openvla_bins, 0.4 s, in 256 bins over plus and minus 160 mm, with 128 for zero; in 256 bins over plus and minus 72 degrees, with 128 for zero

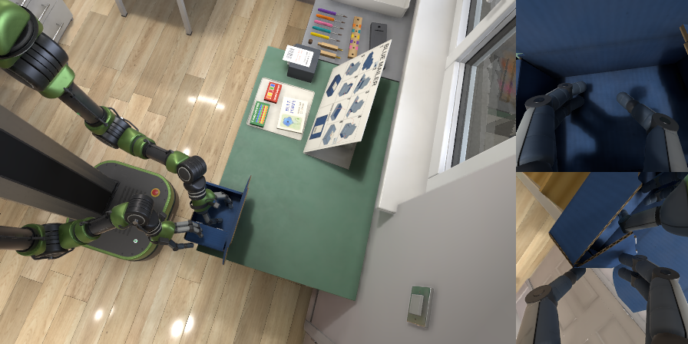R -220 230 1129, 77 29 57, 56 -74 -38, 47, tips 0 -32 146, 12 32 147, -12 31 147. L -127 151 1217, 55 44 71, -47 87 -18, 44, tips 0 30 145, 12 -30 147, -12 -33 145. Base. Camera 1995, 3 -29 -96

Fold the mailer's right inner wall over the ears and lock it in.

129 126 132 119 105 109 93 128 128 128 128 128 128 128 128 128 128 128 128 128 128 128 90 128 128 128 128 128 128 128 128 128 128 128 128
